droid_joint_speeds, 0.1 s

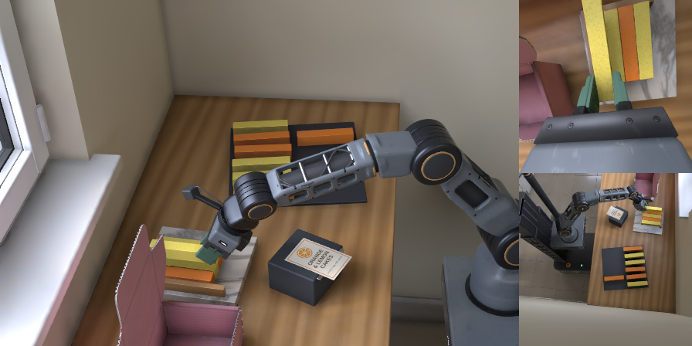R joints -16 31 72 -18 47 32, 673 129 112, 56 -8 -83, -13 -99 1, 24. Torso joints 333. Camera 388 1377 1292, 11 -78 -61, -99 -9 -6

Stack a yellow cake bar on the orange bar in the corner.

[0.01, 0.08, -0.03, -0.01, -0.05, 0.01, 0.76, -0.001]
